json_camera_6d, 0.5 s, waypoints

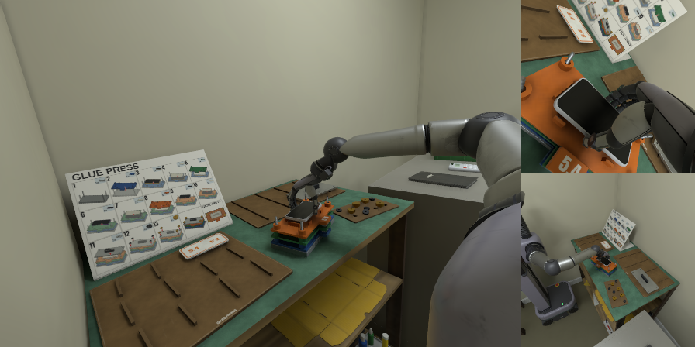R 128 107 701, 6 98 17, -82 -5 57, 60, tips 12 2 105, 17 74 105, 3 75 105, -11 75 102. Base. Camera 366, -10 -97 -24
{"arm": {"position": [0.128, 0.107, 0.701], "rotation": [-0.565, 0.169, -0.808, -0.823, -0.050, 0.565], "gripper": 0.060, "thumb": [0.012, 0.002, 0.105], "index": [0.017, 0.074, 0.105], "middle": [0.003, 0.075, 0.105], "ring": [-0.011, 0.075, 0.102]}, "base": [0.000, 0.000, 0.000]}

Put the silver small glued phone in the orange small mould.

{"arm": {"position": [0.130, 0.118, 0.703], "rotation": [-0.568, 0.160, -0.807, -0.822, -0.054, 0.567], "gripper": 0.045, "thumb": [0.012, 0.026, 0.103], "index": [0.017, 0.061, 0.105], "middle": [0.004, 0.068, 0.104], "ring": [-0.011, 0.072, 0.102]}, "base": [0.000, 0.000, 0.000]}
